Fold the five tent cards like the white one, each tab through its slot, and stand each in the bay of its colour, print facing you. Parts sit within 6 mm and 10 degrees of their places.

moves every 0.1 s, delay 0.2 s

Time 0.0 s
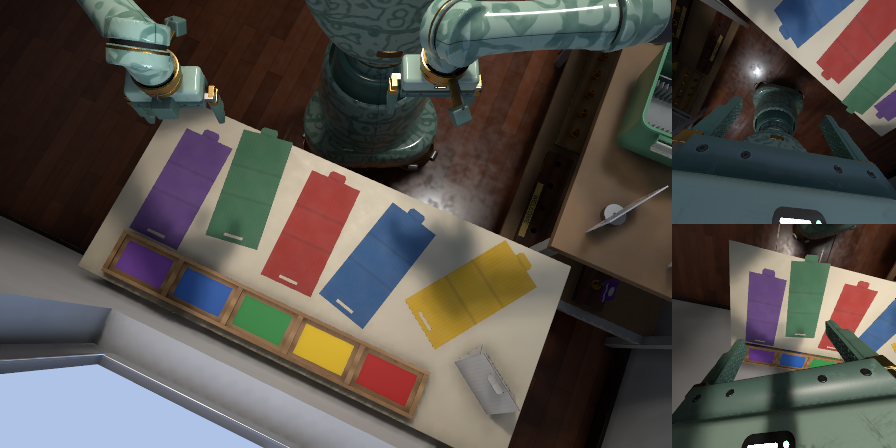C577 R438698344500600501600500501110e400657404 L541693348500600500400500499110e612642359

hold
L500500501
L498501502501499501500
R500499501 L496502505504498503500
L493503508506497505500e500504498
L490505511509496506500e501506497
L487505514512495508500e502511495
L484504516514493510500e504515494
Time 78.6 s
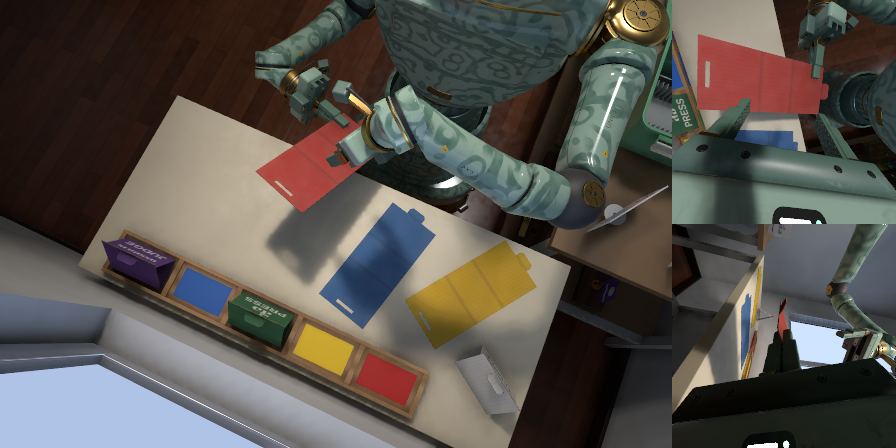C577 R508735357575494434533417545001e515755442 L513698336470594517574511566090e594667302

R505492464469496524500e496504448 L547461503479481497500
R504496463470497523500e497501449 L546472503479481497500
R503498461470497523500e498497450 L539481502482483497500
R504500460470497524500e499493450 L529487501486487498500
R503500462471497523500e495491457 L519492500491492499500
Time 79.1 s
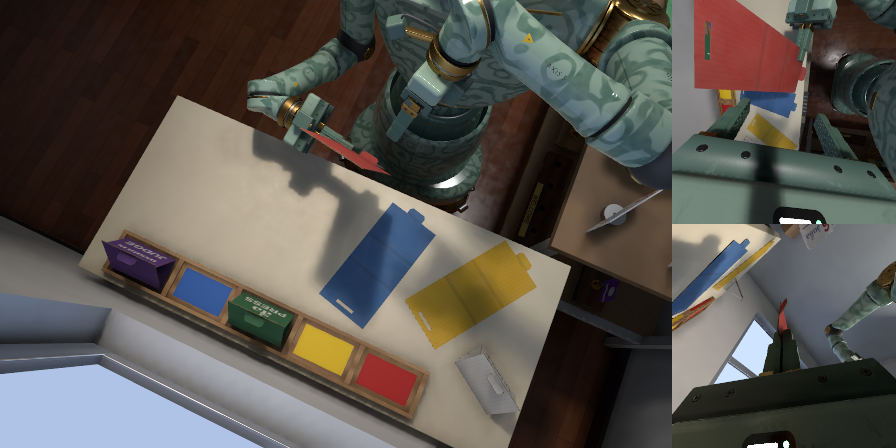C577 R511729338583493444553476581001e513757414 L535678338475594475552535578090e609634311

R503501466474497520500e492491467 L509496501
R502501472480498516500e493492475 L502499501499499499500
R501501480486499512500e494495484
R501501489491500508500e495498493
R500500496
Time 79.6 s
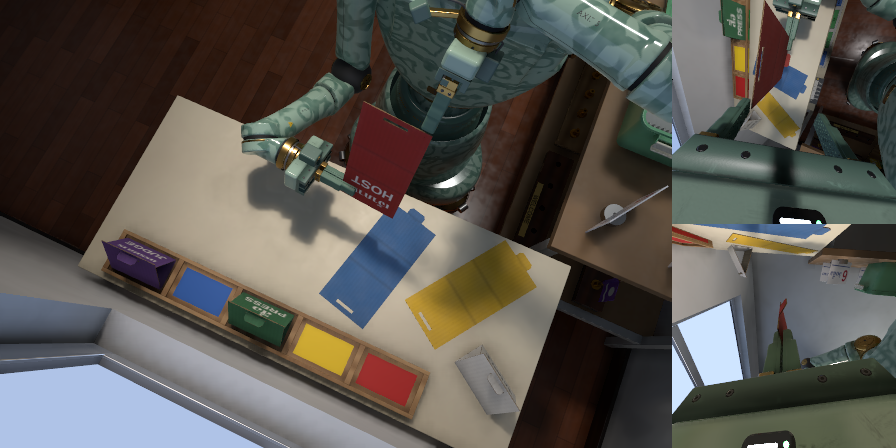C577 R512729320587498451547532582001e510753398 L542676338479590463544543579090e612628315

hold
hold
hold
L497499492502501499460
L494499484503501499460
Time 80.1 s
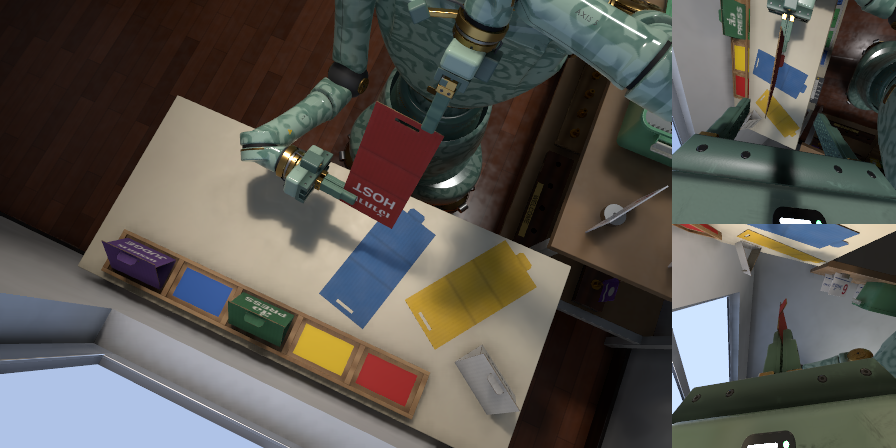C577 R512729317587500451544542579001e509752396 L542676338479590463544543579090e612628315

L493504483502501500460
L493509487501501500474
L495510492500500500500
L497508495
L499505498
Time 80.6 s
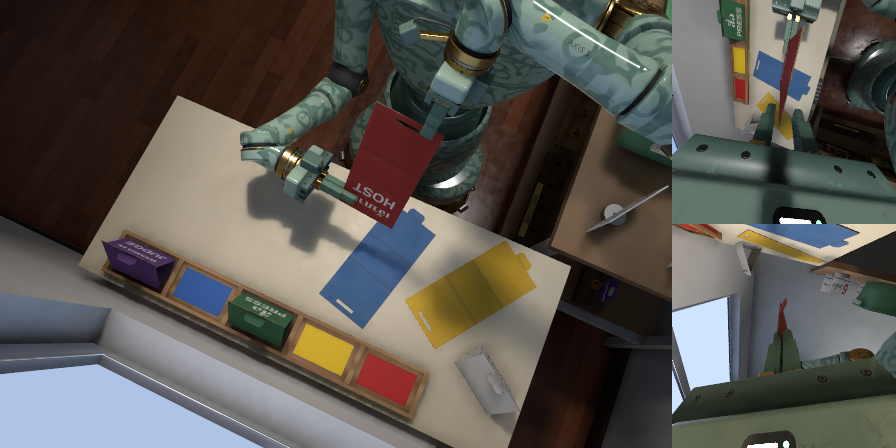C577 R512730317587500451544542579001e509752396 L538678330480592466546539580024e611634311

hold
hold
hold
L500499501500500500476
hold
hold
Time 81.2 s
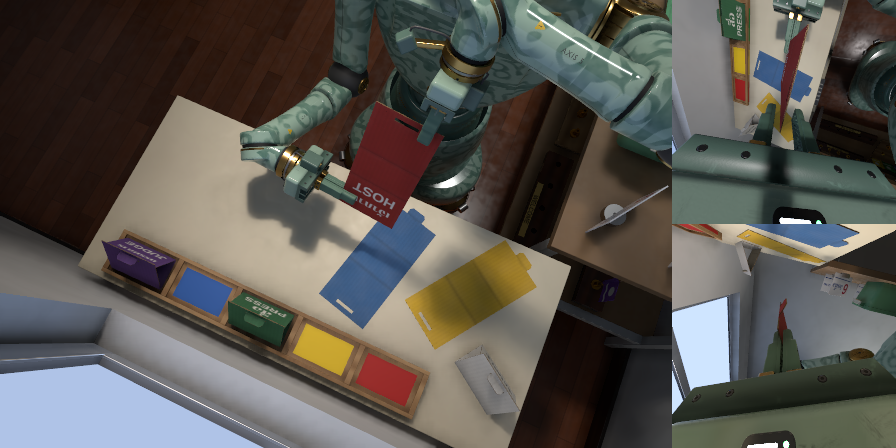C577 R512730317587500451544542579001e509752396 L538680330480592466545540580024e610635310

hold
R500500500504500498500 L499498497
R500499500511500494500 L497496492
R500499500520500489500 L493494486
R500498500528500484500e489501506 L489493480499500500500
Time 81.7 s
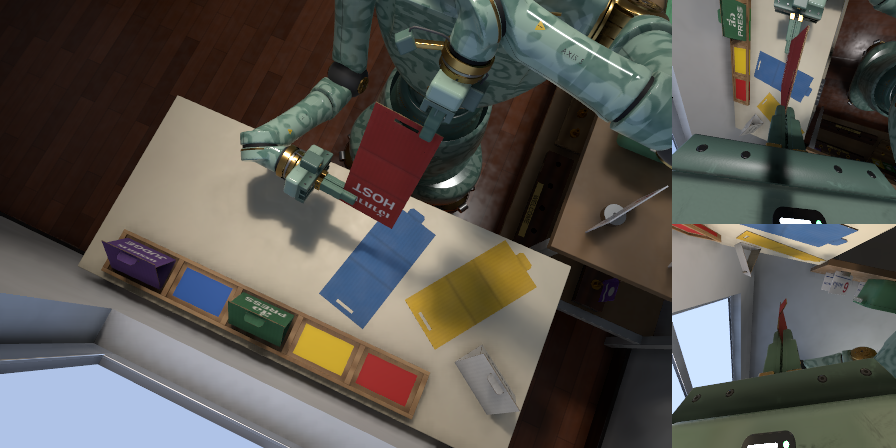C577 R512729317587501451546534582001e508753397 L537679328479592466545540580001e610635310

R499498500533500481500 L487495476
R500498500534500480500e486501507 L486498474498500500500
R499498500534500480500 L487502475
R499497499534500480500e486500507 L487506476
R499497500534500481500 L488509477498500500500
